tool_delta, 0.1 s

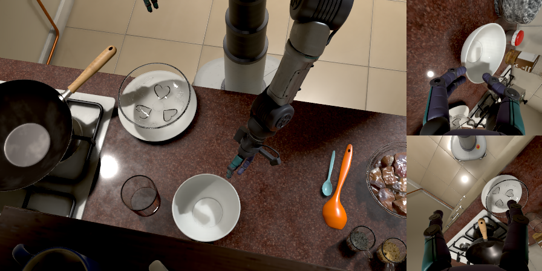R -183 771 644, 0 100 0, 56 0 -83, 83, tips 0 -50 96, 8 49 97, -8 49 97. L 8 921 283, -44 76 -47, -52 -65 -55, 22, tips 0 17 96, 8 -16 97, -8 -16 97. Camera 1034, -6 93 37, 100 6 0

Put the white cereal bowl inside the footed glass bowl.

R500500500 L499489524500500500499t500500500i500500500m500500500
